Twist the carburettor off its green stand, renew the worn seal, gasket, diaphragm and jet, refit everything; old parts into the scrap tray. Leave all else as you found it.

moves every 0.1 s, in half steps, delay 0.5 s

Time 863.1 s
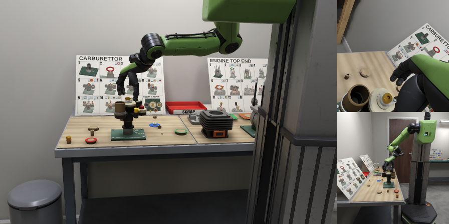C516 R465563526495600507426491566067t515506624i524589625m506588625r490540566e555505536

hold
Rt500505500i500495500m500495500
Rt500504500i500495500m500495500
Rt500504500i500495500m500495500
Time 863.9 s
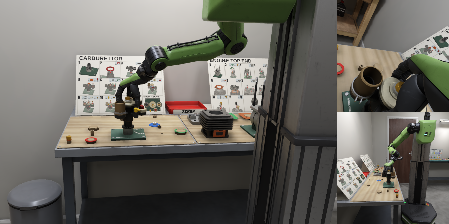C516 R465573526495600505418493557054t515513624i524583625m506582625r490540566e557509532

Rt500508499i500494499m500497499r500500498
Rt501515498i499491499m500494498r500500497
Rt501517498i499491499m500492498r500500497
R501490499t501517497i499491499m500491498r500500497
R500478497501500501500i499490499m500491498r500500497
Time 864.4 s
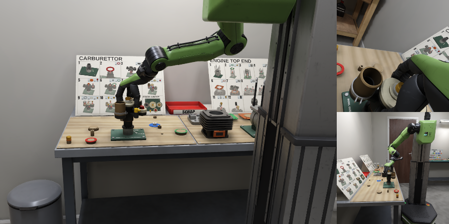C516 R465573526495600505418493557045t515517624i524579625m506576625r490540565e557509532

R500468497503500503500r500500497
R501466499502500504500t500515497r500500497
R501460499502500504500
R503460497502500504500t500515497m500490497r500501497
R501472496
R501488499
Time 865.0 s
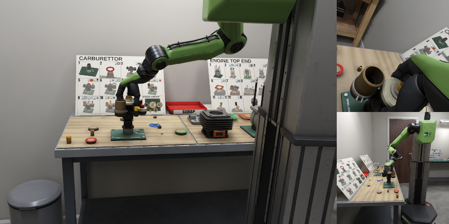C516 R465570526494600506418492557041t516519624i524577625m506575625r490540561e556506535

Rr500501499
hold
hold
hold
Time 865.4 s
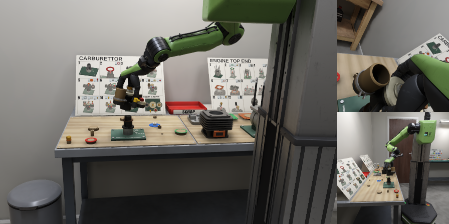C516 R465562526491599507418489557038t515521624i524574625m506574625r490541557e555498541

hold
R494500519507518495500
R487502540512536487500
R481504550513544482500
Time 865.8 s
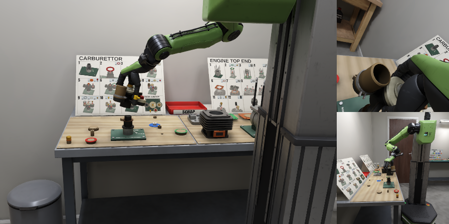C516 R465562526491599507419489557038t515521624i524574625m506574625r490542556e554498541

R477504558511546480500
R476508565508546477500
R476510573505546477500
R476518584504542484500
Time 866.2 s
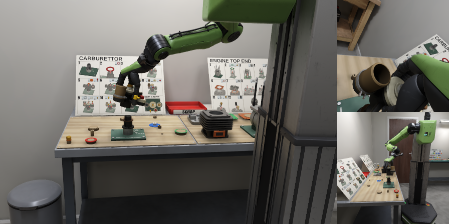C516 R464562529494599511424489564038t515521624i524574625m506573625r490542556e552505537

R478526594503536494500
R480532598503532500500
R480536598501528501500
R485546578497520503500
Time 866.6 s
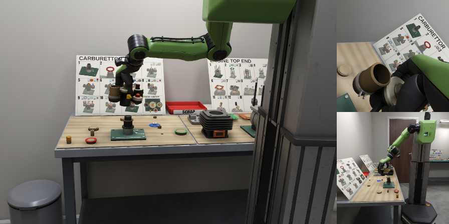C516 R460565543515598515449495586038t515521624i524574625m506573625r490542556e537518528

R492552556496514504500
R498554531496508504500
R502550515496500504500
R503540506496498504500
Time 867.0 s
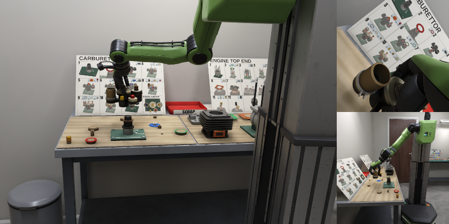C516 R455572563524597510474497596038t515521624i524574625m506573625r490542556e523518527

R503526503
R501518501499500501500
R503524500497500500500
R503524500
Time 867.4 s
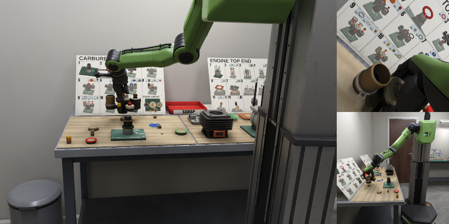C516 R453584573523597503483501598038t515521624i524574625m506573625r490542556e516518524

Ri499494499m500494499r500501501
hold
hold
R503516500
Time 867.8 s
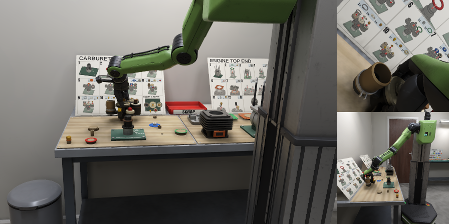C516 R453588573521598502482502598035t516522623i524573625m506572624r490542555e514518523

R500510503500500500500
R499506504
R499506504
R497502500
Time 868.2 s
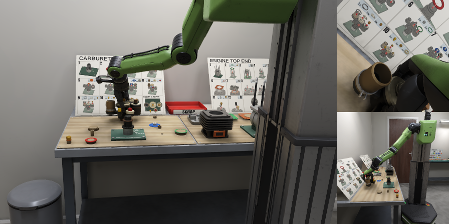C516 R453588573521598502482502598035t516522623i523572625m506571624r490543555e514518523

R497502497500500503500
hold
hold
hold
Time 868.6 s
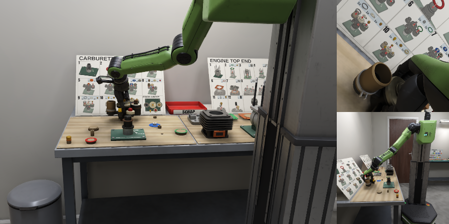C516 R453589574521598502482502598035t515523623i523573625m506572625r490543556e515519523

R499504499
R500508497499500499500
R500508497499502499500
R500510497497502500500
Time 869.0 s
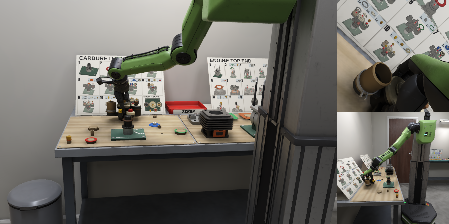C516 R453590574520598502482502598035t515523623i523573625m506572625r490543556e515519523

R501510499t502513498m500493498
hold
hold
R500508497
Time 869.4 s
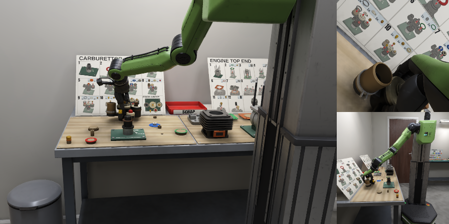C516 R453591574520598501482502598035t515523623i523573625m506572625r490543556e514519523

R500506497499500499500t501510498i499495499m500495498
Rt500503500i500498500m500498500
Rt500499500i500501500m500501500
Rt500498500i500502500m500502500
Rt500497500i500503500m500503500
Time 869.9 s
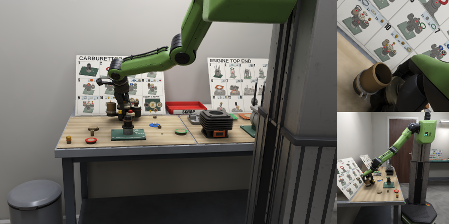C516 R453591574520598501483502598035t515523624i523573625m506572625r490543556e514519523

R501504499t500497500i500504500m500504500
Rt500487500i500512500m500512500r500497503
Rt500484500m501512500r500498504
Rt500489500i500508500r500498509
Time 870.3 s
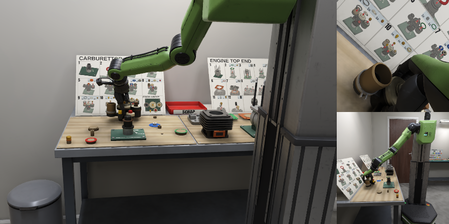C516 R453591574520598501483503598039t515520624i524575625m505574625r490543556e514519523

Rt500496500r500499509
Rr500499508
Rr500500508
R501504501r500501508
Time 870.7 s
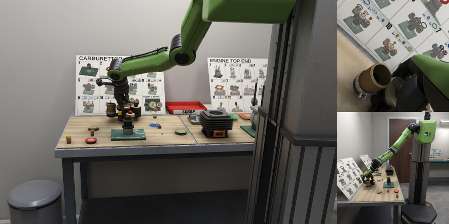C516 R453591574521598501483503598061t515509624i524585625m506584625r490541558e513519523

R500488500503502500500r500501508
R500468500506502500500
R500450500510500507500r500500499
R503442497515500516500r500500495
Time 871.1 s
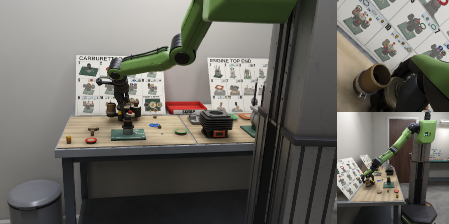C516 R453590574521598501483503598067t514506624i524588625m506588625r490539565e514519523

R505446494515500525500t500501500r500500494
R506458497512498528500
R501478499508498518500
R500494500
